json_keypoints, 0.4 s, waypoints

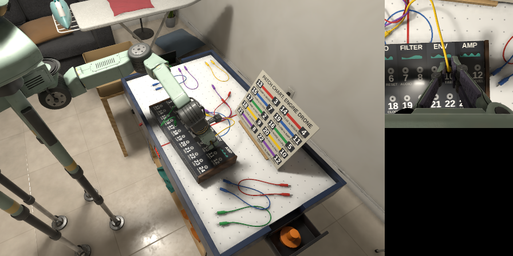R 545 -536 840, 36 -14 -92, -34 -94 1, 11. Base. Camera 54 -855 1660, 47 41 -78, 66 -75 0
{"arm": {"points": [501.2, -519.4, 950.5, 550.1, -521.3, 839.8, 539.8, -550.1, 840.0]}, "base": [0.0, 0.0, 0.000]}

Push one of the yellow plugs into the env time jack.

{"arm": {"points": [501.1, -520.5, 950.3, 551.2, -517.2, 839.4, 537.2, -555.5, 839.4]}, "base": [0.0, -0.1, 0.000]}
